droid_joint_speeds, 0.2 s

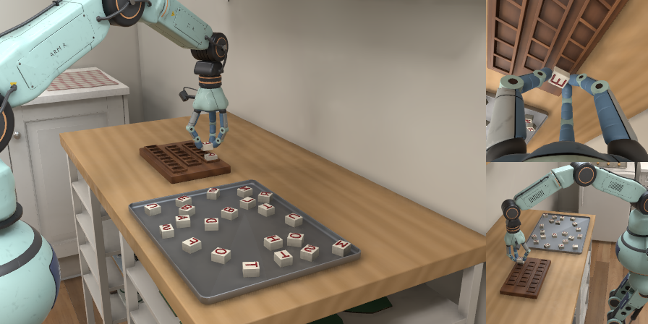R joints -29 53 61 -3 63 30, 563 315 949, -1 -1 -100, 100 -1 -1, 21, tips 0 -35 147, 9 5 147, -9 5 147. Torso joints 310. Base. Camera 1 -952 1377, 43 84 -33, 89 -46 -1

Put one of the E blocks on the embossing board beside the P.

[-0.06, 0.14, -0.25, -0.01, 0.11, 0.04, 0.96, 0.000, 0.000, 0.000, 0.000, 0.000, 0.000, 0.000, 0.000, 0.000, 0.000, 0.000, 0.000, 0.00]
